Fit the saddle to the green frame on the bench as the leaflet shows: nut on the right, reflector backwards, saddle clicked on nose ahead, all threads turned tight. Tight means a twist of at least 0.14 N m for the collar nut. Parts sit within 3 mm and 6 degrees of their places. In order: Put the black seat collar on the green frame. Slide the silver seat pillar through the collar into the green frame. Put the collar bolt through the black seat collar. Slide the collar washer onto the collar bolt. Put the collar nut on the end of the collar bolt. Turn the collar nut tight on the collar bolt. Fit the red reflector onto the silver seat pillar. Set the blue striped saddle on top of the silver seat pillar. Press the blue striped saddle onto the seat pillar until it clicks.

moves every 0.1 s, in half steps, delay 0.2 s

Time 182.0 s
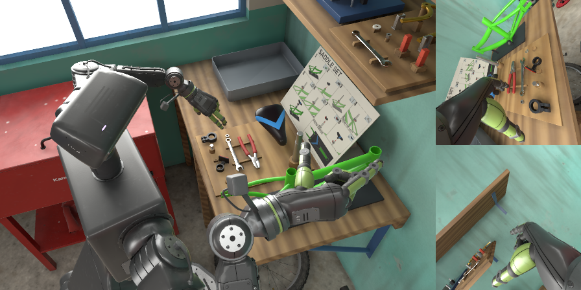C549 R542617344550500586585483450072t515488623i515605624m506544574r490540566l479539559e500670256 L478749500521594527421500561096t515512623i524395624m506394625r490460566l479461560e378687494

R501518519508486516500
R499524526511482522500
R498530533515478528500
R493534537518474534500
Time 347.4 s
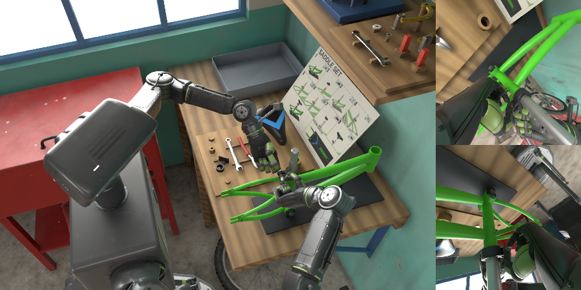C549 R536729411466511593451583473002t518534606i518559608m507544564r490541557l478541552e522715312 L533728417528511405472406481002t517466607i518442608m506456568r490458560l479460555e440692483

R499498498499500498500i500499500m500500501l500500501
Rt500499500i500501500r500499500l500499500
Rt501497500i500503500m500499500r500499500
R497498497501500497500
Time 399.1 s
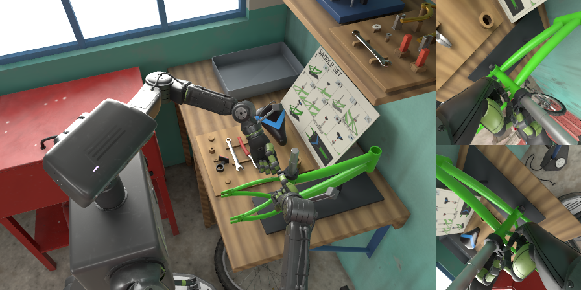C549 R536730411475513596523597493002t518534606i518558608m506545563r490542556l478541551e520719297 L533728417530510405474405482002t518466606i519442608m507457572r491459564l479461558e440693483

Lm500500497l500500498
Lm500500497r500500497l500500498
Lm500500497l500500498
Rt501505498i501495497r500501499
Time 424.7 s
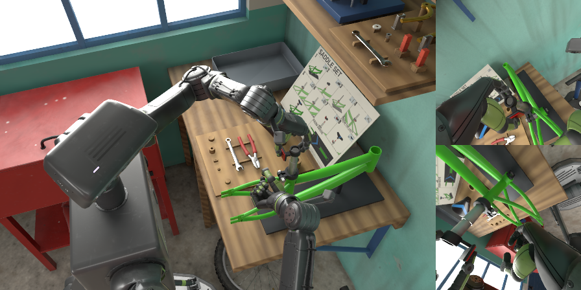C549 R519710404459491591492599506007t517531606i518563608m507543574r490540566l478539559e519720293 L539699416499600500404499473052t516487625i523420625m506421625r490457556l478458551e475678468

L499508498
L497508497
L497510499
L499510498t499485498
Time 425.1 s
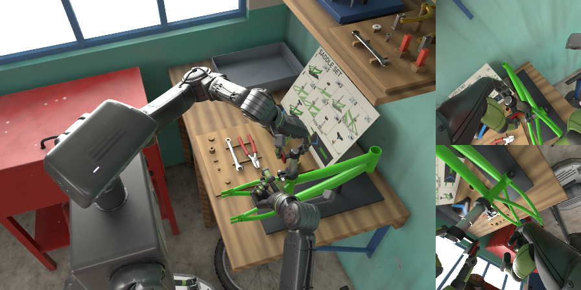C549 R519710404459491591492599506007t517531606i518563608m507543574r490540566l478539559e519720293 L539702416499600500404499473052t516487625i523420625m506421625r490457556l478458551e474679468

L499508498
L497508499
L497508499
L497510499
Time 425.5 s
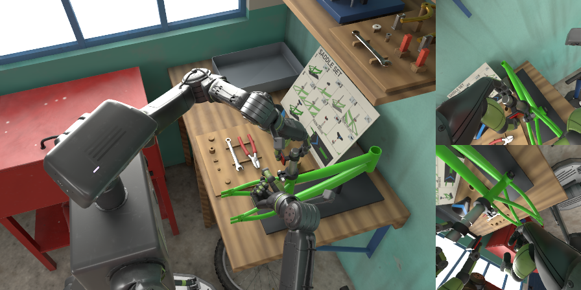C549 R519710404459491591492599506007t517531606i518563608m507543574r490540566l478539559e519720293 L539704416499600500404499473052t514487624i523420625m506421625r490457556l478458551e474680469

L497510499
L497510499
hold
L499502498
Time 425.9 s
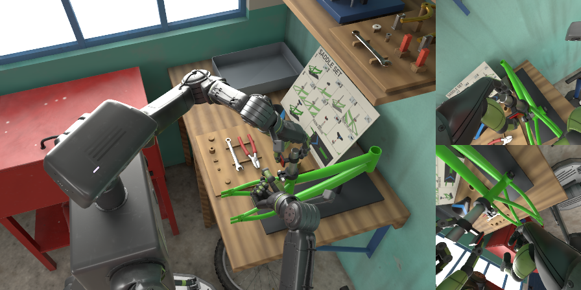C549 R519710404459491591492599506007t517531606i518563608m507543574r490540566l478539559e519720293 L539707416499600500404499473052t514487624i523420625m506421625r490457556l478458551e473682469

Lt502484498i500507500m500507499
hold
L497500499t502485498
Lt500493500i499503500m500503500
Lt499501500i499500500m500500499
Lt499503500i499498500m500498500
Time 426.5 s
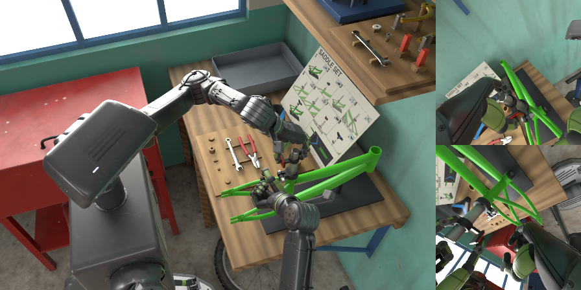C549 R519710404459491591492599506007t517531606i518563608m507543574r490540566l478539559e519720293 L539707416499600500404499473053t515487624i524420626m506420625r490457556l478458551e473682469

Lt500504500i500496500m500496500
Lt500507500i500492500m500491501r500502502l500501502
Lt501505500m500493500r500501504
Lr500502507l501502505
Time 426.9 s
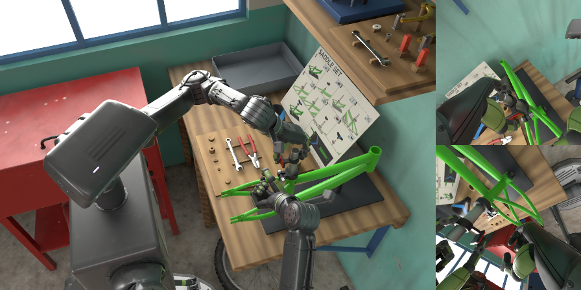C549 R519710404459491591492599506007t517531606i518563608m507543574r490540566l478539559e519720293 L539707416499600500404499473062t514492625i523416626m506416626r490457556l478458551e473682469

Ll501503504
L497482499r500500504l501502505
R498500501 L497458499r500500502l500501504
L499442509t500499500r500500502l500500502
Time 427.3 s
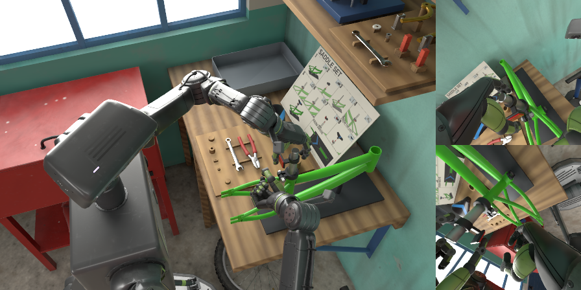C549 R519710404459491591492599506007t517531606i518563608m507543574r490540566l478539559e519720293 L539707416499600500404499473069t515495624i523412626m506411625r490459563l478461556e473682469

L498438529497502499500l500500502
L499464558496502500500r500500502
L499500586493500498500r500501501e439510543
R498498501 L501528601492500497500r500501501e426518546
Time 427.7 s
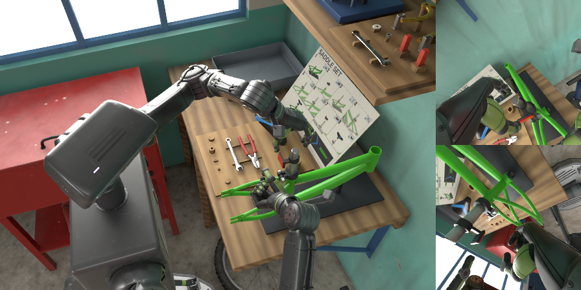C549 R519710404459491591492599506007t517531606i518563608m507543574r490540566l478539559e519720293 L540696420500600499404499474069t515495624i523412626m506411625r490459565l478461559e473677469

R498496501501502497500 L500536605492502497500
L501542603492502497500
R499500496500500500500 L501546596492502497500
L501548592492500497500
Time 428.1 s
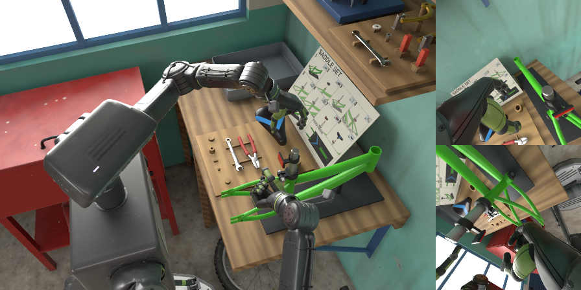C549 R519710404460491591493600507007t517531606i518563608m507543574r490540566l478539559e519720293 L540703445501600492403499475068t515495624i523411626m506411625r490460566l478461560e455682480

L501552592492500497500
L502558589492500497500
L501562585492502497500
L500566584494502496500
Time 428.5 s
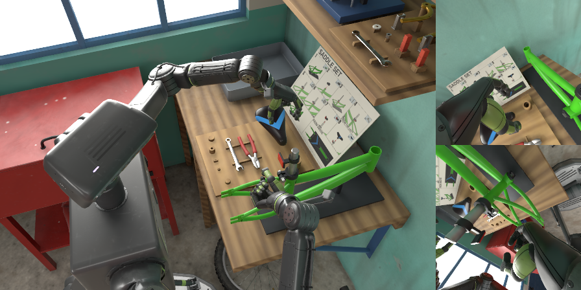C549 R519711404460491591492599507007t517531606i518563608m507543574r490540566l478539559e519720293 L541715465503599486403499475068t515495624i523411626m506411625r490460566l478461560e444686483

L501568581494500496500
L503568578492500497500
L501570579492500497500
L501568575494502496500e516522492
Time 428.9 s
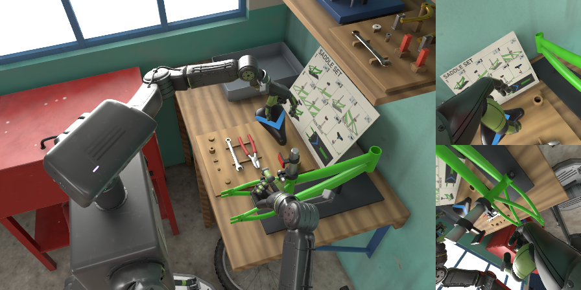C549 R519711404460491591492599507007t517531606i518563608m507543574r490540566l478539559e519720293 L542731484505598480403500476068t515495624i523411626m506411625r490460566l478461560e440691483

L502568570495502498500e527522487
L501560553495500498500e529522487
L500548528
L497530510
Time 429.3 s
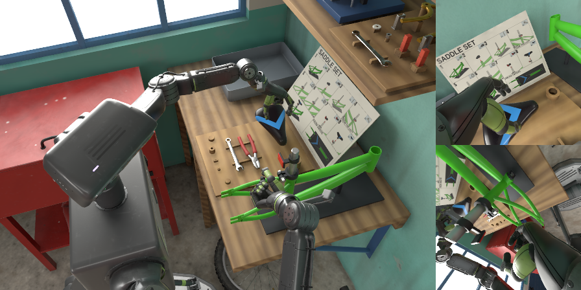C549 R519711404460491591492600507007t517531606i518563608m507543574r490540566l478539559e519720293 L543744498506597475403500477068t515495624i523411626m506411625r490460566l478461560e443695482

hold
hold
hold
hold
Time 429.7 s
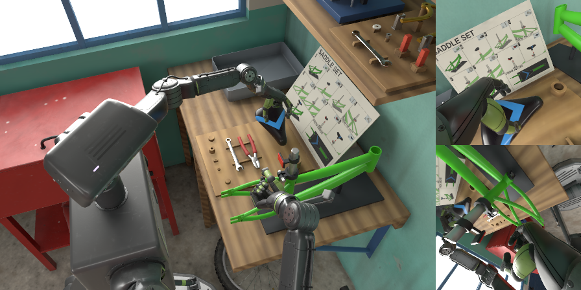C549 R519711404460491591492599507007t517531606i518563608m507543574r490540566l478539559e519720293 L543750500507596474403501477068t515495624i523411626m506411625r490460566l478461560e446698480

Lt500502500i500497499
Lt500513499i500485496m500492498r500500507l501500502
Lt499527494i499471490m499478494r498488532l500499518
Lt500535486i498466485m498467488r495452548l496475542
Lt498529484i498473485m498470487r495417532l491435536
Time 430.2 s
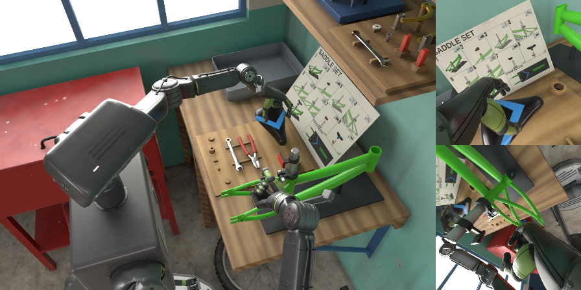C549 R519711404460491591492599507007t517531606i518563608m507543574r490540566l478539559e519720293 L543750500507596474403501477092t515507624i523397622m506403623r490460576l479462564e446698480

Lm499480490r498422507l491419507
Lt501507492m500489493r502453490l494440486
Lt502502497r502482492l499472482
Lt502500500i500501501m499500500r501497499l501494494
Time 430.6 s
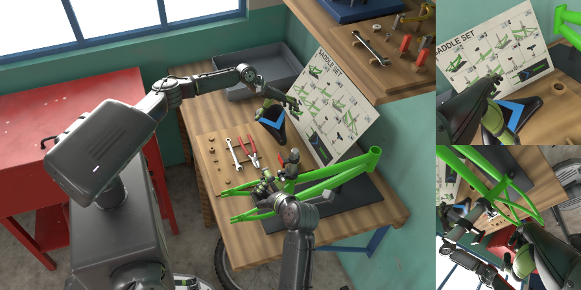C549 R519711404460491591492599507007t517531606i518563608m507543574r490540566l478539559e519720293 L543750500507596474403501477096t513536608i521371607m504372610r486375608l470384593e446698480

Lt500496504i500505504m500505504r500504504l502503503
Lt500496505i500505505l502503504
Lt500495504i500505504m500505504r500505504l501502502
Lt500496503i500505504m500505504r500504503l501502502
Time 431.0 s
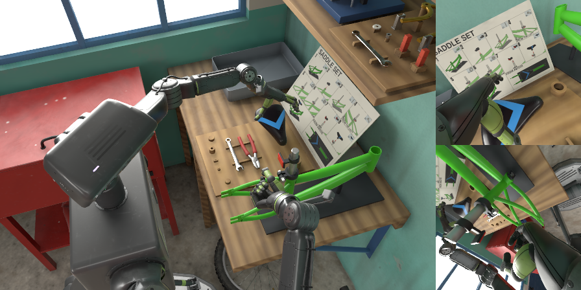C549 R519711404460491591492599507007t517531606i518563608m507543574r490540566l478539559e519720293 L543750500507596474403501477096t515534609i521373609m504373611r487373608l471380589e446698480

Lt500496502l500501501
Lt500497502m500502502
Lt500501499
Lt500497501i500503501m500501500
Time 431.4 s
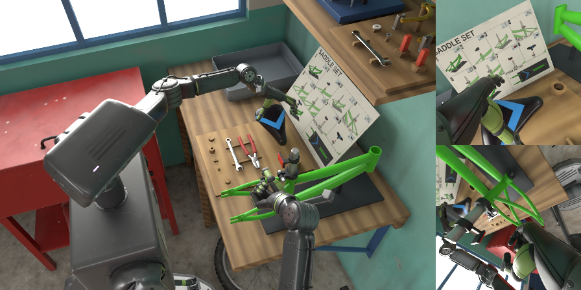C549 R519711404460491591492599507007t517531606i518563608m507543574r490540566l478539559e519720293 L543750500507596474403501477096t515528613i521379614m504379616r487378612l472383593e446698480

Lt500501499i500501500
Lt500496502i500502501m500502500
Lt500493504i500504502m500502501
Lt500491505i500505503m500503501
Lm500502501
